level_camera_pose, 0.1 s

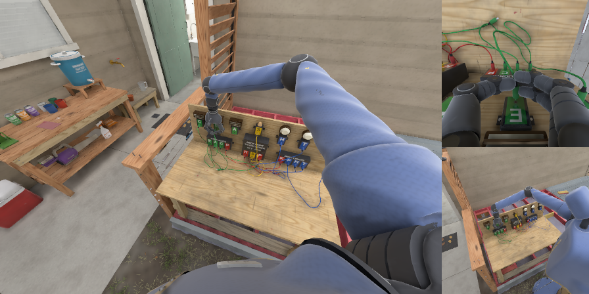R -47 691 805, 1 100 6, -92 -1 38, 0, tips 0 -11 158, 15 6 160, -15 16 160. Camera 921, 0 72 69, 100 0 0
R488673451501600506408499538000t500500500i500500500m500500500

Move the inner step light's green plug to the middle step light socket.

R489673452501600506407499538000t500509494i500493495m500492497
